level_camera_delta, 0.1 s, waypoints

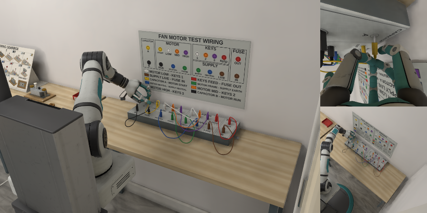R -94 717 1490, 81 59 5, 50 -73 47, 0, tips 0 -5 133, 29 -10 147, 6 4 134, -5 5 134, -111 -36 129. Base. Camera 814, -2 46 89, 100 5 0

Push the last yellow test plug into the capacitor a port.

R500501500500500500507t500517483i500500500m488487484r511486485l500500500 B500500500
